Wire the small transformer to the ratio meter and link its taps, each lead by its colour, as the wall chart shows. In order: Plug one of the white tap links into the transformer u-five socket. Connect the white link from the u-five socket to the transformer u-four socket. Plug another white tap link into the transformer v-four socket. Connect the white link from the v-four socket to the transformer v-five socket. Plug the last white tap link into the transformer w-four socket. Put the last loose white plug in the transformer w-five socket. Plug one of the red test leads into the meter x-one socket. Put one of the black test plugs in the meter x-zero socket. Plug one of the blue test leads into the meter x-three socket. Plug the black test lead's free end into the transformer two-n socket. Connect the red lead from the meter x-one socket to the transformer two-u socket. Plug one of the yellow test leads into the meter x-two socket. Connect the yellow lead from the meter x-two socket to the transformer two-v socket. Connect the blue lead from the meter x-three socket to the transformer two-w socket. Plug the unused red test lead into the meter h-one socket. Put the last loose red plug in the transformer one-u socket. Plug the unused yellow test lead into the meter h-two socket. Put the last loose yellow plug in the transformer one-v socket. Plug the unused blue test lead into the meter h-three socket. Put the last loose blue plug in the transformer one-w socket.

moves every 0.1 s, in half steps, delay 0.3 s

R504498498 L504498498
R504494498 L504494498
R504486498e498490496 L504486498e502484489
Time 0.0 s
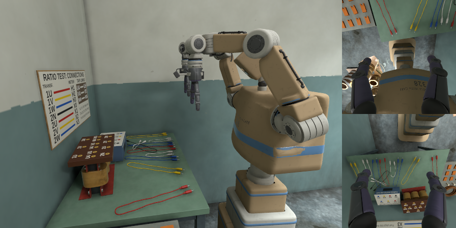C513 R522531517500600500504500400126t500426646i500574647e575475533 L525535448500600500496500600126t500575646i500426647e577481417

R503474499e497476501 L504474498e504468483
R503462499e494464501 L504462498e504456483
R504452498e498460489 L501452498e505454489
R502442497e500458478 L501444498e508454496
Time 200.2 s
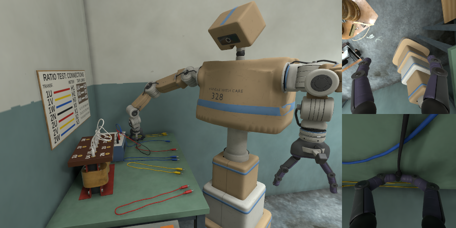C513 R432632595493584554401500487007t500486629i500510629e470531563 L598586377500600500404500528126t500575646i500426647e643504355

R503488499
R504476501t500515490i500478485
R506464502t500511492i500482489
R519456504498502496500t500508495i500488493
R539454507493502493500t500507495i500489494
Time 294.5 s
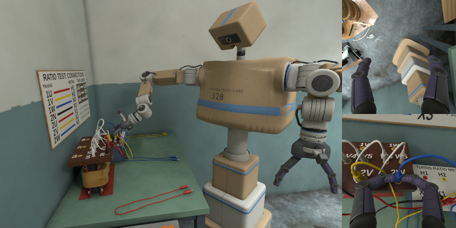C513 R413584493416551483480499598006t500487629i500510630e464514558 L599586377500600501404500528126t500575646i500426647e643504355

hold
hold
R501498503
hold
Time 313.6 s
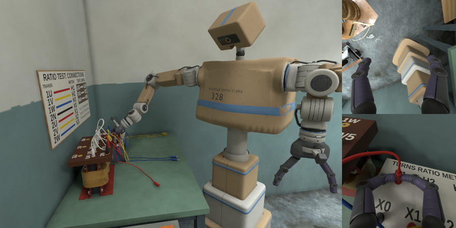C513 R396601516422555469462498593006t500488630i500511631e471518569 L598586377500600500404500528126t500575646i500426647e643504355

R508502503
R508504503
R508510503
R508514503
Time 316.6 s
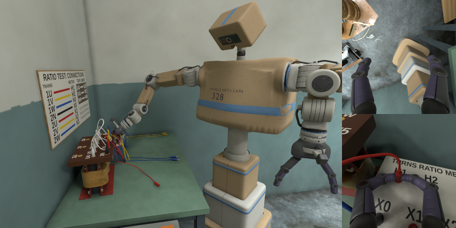C513 R396603516423556469463500593006t500488630i500511632e470519567 L598586377500600501404500528126t500575646i500426647e643504355

R500496500
hold
hold
R500494500501500503500t500516489i500475481
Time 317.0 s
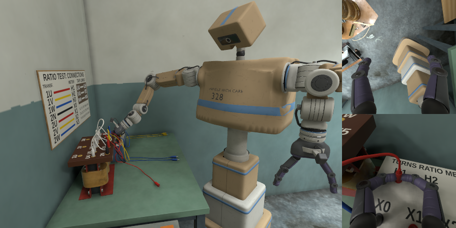C513 R396603516423556469463501593006t500488630i500511632e470519567 L598586377500600500404500528126t500575646i500426647e643504355

Rt500507494i500487490
Rt500496498i500504497
R500496500t500491500i500510499
Rt500491501i500512500
Rt500493501
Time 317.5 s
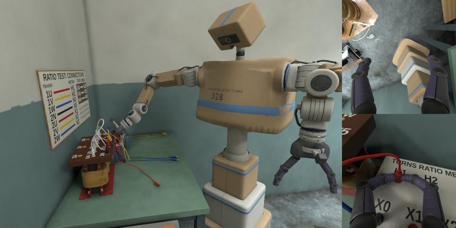C513 R396603516423557469463500593006t500487630i500511631e470518568 L598586377500600500404500528126t500575646i500426647e643504355

Rt500496500i500503501
hold
hold
Ri500499500
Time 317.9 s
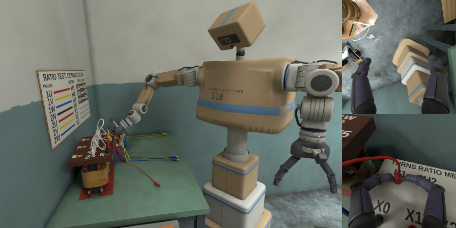C513 R395602516423556469463500593026t500478630i500521630e470519567 L598586377500600500404500528126t500575646i500426647e643504355

R506498502t500501500
R511494502
R517484504t500502500
R522470508
R525454510
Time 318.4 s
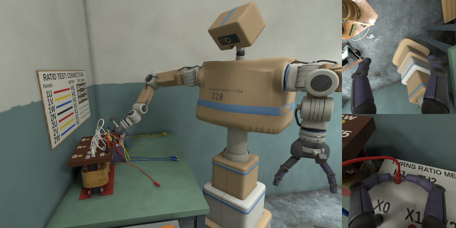C513 R396602517423556469463500593028t500477630i500521631e471518568 L598586377500600500404500528126t500575646i500426647e643504355

R526438508t500501500
R527424506496500499500
R530416506492500497500t500501500
R544416503487498491500
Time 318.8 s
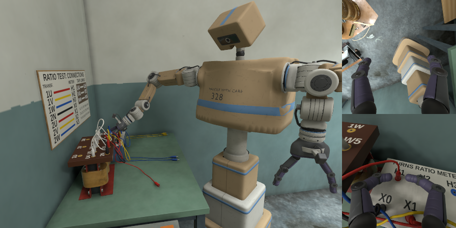C513 R400595518423555469463500593026t500478630i500521631e474516573 L598586377500600500404500528126t500575646i500426647e643504355

R562422501477496484500e573480553
R582436498469494478500e576486548
R596454488466492472500
R603474474466490465500
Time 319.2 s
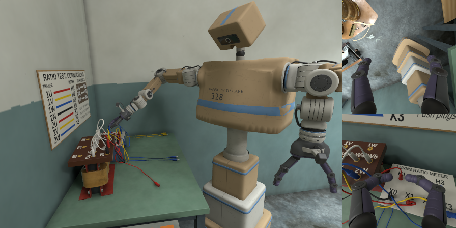C513 R408579519425556465463508593025t500479630i500521631e485510583 L598586377500600500404500528126t500575646i500426647e643504355

R605496460471488458500
R602514447477486455500
R594530438485484455500e480504491
R586542431488484453500
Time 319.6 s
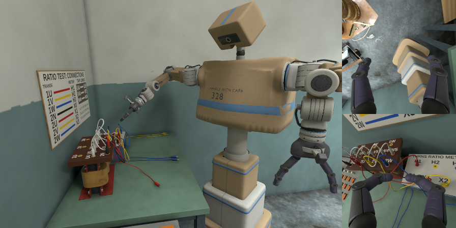C513 R428571515440560448463537585025t500479630i500521631e501506592 L598586377500600500404500528126t500575646i500426647e643503355

R576548428493488454500
R565548430496494453500
R553546434498500453500
R542544439500506451500
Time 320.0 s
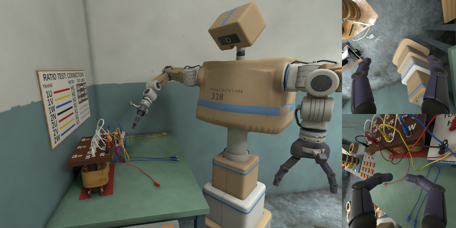C513 R447578501467569436471557577025t500479630i500521631e498506591 L598586377500600500404500528126t500575646i500426647e643504355

R534542441502512451500
R527538446504516452500
R526538445508520452500
R526538445508522452500
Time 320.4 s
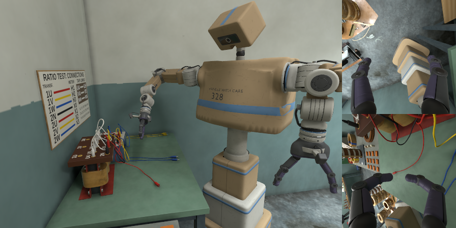C513 R458589487492576435494564576025t500479630i500521631e482510581 L598586377500600500404500528126t500575646i500426647e643504355

R526536445510522454500
R527536443512524455500
R528536442515526454500
R530534443515526457500e468524422
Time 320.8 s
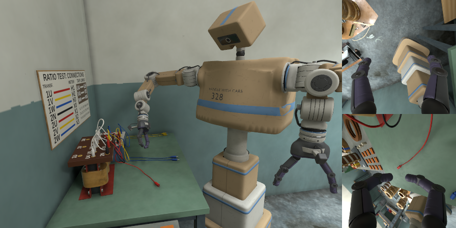C513 R464598475510579439527557578025t500479630i500521631e470515567 L598586377500600500404500528126t500575646i500426647e643504355

R531536444517528458500
R530540445517528461500
R530544450518528464500
R528544456516524470500
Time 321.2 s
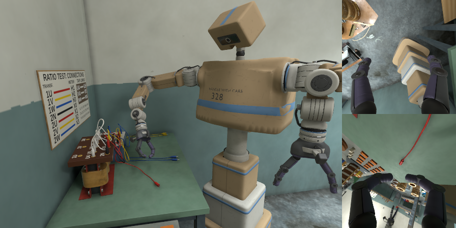C513 R470606463526579444557534575025t500479630i500521631e462521551 L598586377500600500404500528126t500575646i500426647e643504355

R523538467511520476500
R518528478509514484500
R510516490506508492500
R503506495
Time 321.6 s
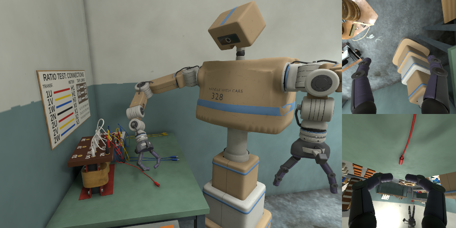C513 R476616452536577448576508565025t500479630i500521631e459529536 L598586377500600500404500528126t500575646i500426647e643504355

R503500499500502500500
hold
hold
hold
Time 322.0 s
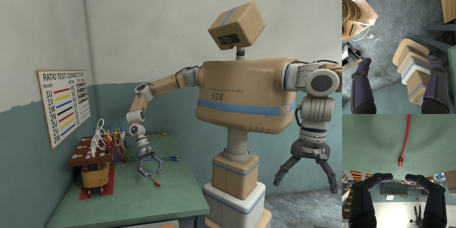C513 R478619450538577449579501561025t500479630i500521631e460532531 L598586377500600500404500528126t500575646i500426647e643504355

hold
hold
R501500503
hold
R501498503
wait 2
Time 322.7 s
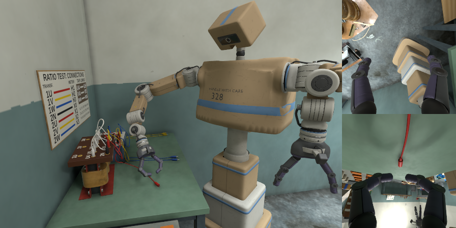C513 R478620450538577449580501560025t500479630i500521631e460533531 L598586377500600500404500528126t500575646i500426647e643504355

R505506496
R510514492
R515526489501500498500
R520534485
R516534487
R511528491
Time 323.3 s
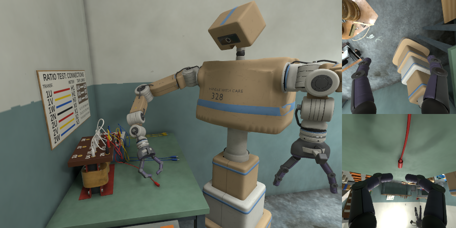C513 R478621449538577449580501560025t500479630i500521631e460534530 L598586377500600500404500528126t500575646i500426647e643504355

R507522497
R503516499
R502508501
R502502501
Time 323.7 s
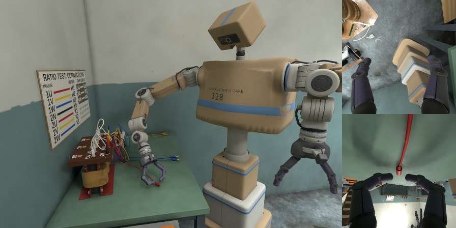C513 R482629446539577449580500561025t500479630i500521631e462539526 L598586377500600500404500528126t500575646i500426647e643504355

R502500501
hold
Rt500499500
hold
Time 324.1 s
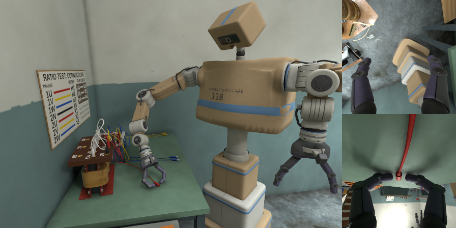C513 R482631446539577449580500560025t500479630i500520630e463540524 L598586377500600501404500528126t500575646i500426647e643504355

hold
Rt500505500i500495500
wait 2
R502500501t500503500i500495500
hold
Rt500502501i500496501
Rt500503501i500496501
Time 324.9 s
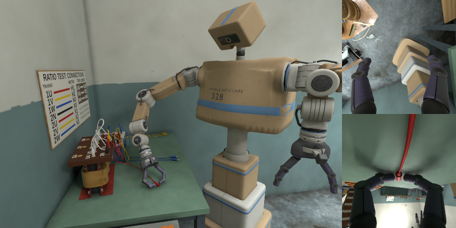C513 R482632446539577449580500560016t500484630i500516630e463541524 L598586377500600501404500528126t500575646i500426647e643504355

R501500503t500500501i500500501
Rt500504497i500491495
Rt500510492i500482487
Rt500515489i500476481
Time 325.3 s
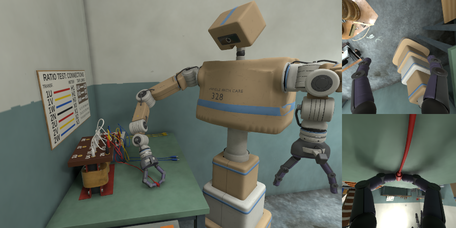C513 R482631446538577449580500560010t500486630i500512631e463541524 L598586377500600500404500528126t500575646i500426647e643504355

Ri500477483
Rt500516490i500475483
hold
hold
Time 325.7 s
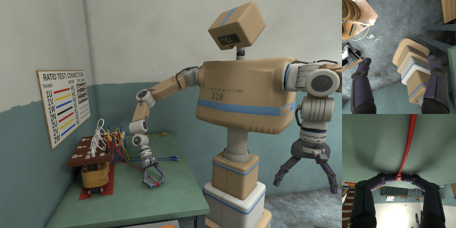C513 R482632446538577449580500560008t500487629i500511629e463541524 L598586377500600501404500528126t500575646i500426647e643504355

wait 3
R502496501
R502488501
R501476503t500514490i500477483
R501460503t500511493i500482488
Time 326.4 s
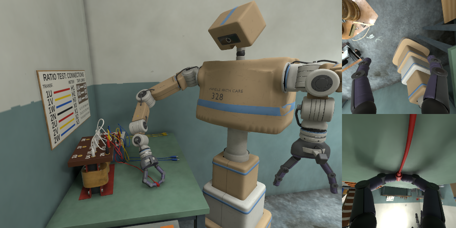C513 R482632446538577449580500560007t500487629i500511630e463540524 L598586377500600501404500528126t500575646i500426647e643504355

R501442503498496499500t500507496i500487492
R497424505499492502500i500488493
R494406508497486505500i500487492e481442516
R492390512495480507500t500510494i500484490
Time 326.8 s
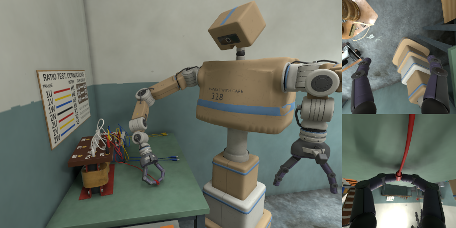C513 R482627446538577449580500560007t500487629i500511630e462538526 L598586377500600501404500528126t500575646i500426647e643504355

R489382512496478509500t500511493i500482488
R485374511494478513500t500513492i500480486
R480376511494480515500t500515490i500478483
R475374507493482517500t500516489i500476481
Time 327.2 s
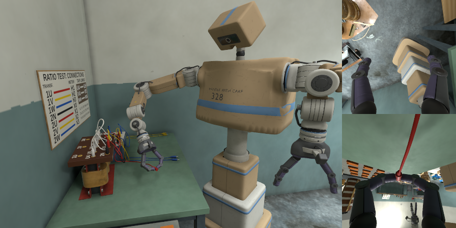C513 R480609448540577451574504567007t500487629i500511630e458527531 L598586377500600501404500528126t500575646i500426647e643504355

R472376505492486519500
R466380503491488520500
R461382500491490523500
R455382495489494526500e506442502
